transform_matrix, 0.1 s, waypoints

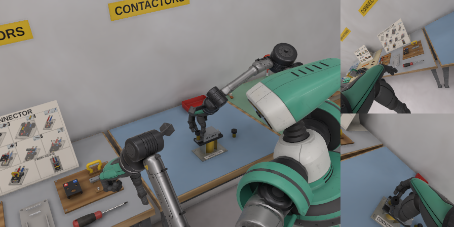R 520 -94 122, 1 1 -100, 93 -36 0, 33, tips 15 23 124, 24 71 125, 6 70 125, -10 40 66, -21 39 59. L 391 444 301, 0 0 -100, -100 0 0, 96, tips 15 12 123, 23 -106 124, 6 -106 125, -10 -40 66, -21 -39 60. Base. Camera -110 856 896, 54 -67 -51, -81 -58 -9
right matrix: 0.355 0.935 0.007 0.520 0.935 -0.355 0.009 -0.094 0.011 0.003 -1.000 0.122; gripper: 0.033; thumb: 0.015 0.023 0.124; index: 0.024 0.071 0.125; middle: 0.006 0.070 0.125; ring: -0.010 0.040 0.066; little: -0.021 0.039 0.059
left matrix: 0.000 -1.000 0.000 0.391 -1.000 0.000 0.000 0.444 0.000 0.000 -1.000 0.301; gripper: 0.096; thumb: 0.015 0.012 0.123; index: 0.023 -0.106 0.124; middle: 0.006 -0.106 0.125; ring: -0.010 -0.040 0.066; little: -0.021 -0.039 0.060
base: 0.000 0.000 0.000

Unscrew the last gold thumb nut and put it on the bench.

right matrix: 0.887 0.461 0.015 0.521 0.461 -0.887 0.005 -0.094 0.015 0.002 -1.000 0.123; thumb: 0.013 0.023 0.124; little: -0.021 0.039 0.060
left matrix: 0.000 -1.000 0.000 0.390 -1.000 0.000 -0.001 0.444 0.001 0.000 -1.000 0.300; ring: -0.009 -0.040 0.067
base: 0.000 0.000 0.001
